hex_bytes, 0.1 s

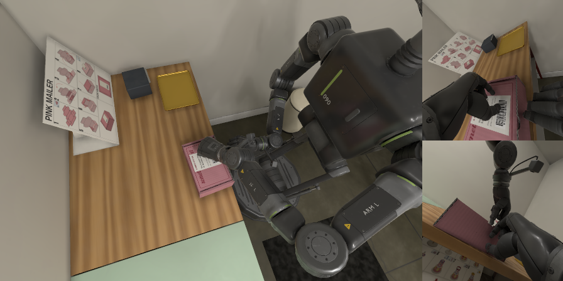R 111 826 328, -84 50 -20, -49 -87 -12, 5, tips 15 32 124, 16 60 125, 6 44 74, -10 40 66, -21 39 60. L 33 775 323, -12 99 9, 75 15 -64, 12, tips 15 -28 124, 15 -67 125, 6 -44 75, -10 -40 66, -22 -39 59. Base. Camera 1665, 5 90 43, 100 -6 0

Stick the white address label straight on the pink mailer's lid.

800800800800800800EB7800800800800800800800800800800800800800800800811809801800800800BFD800800800800800800800800800800800800800800800800800800
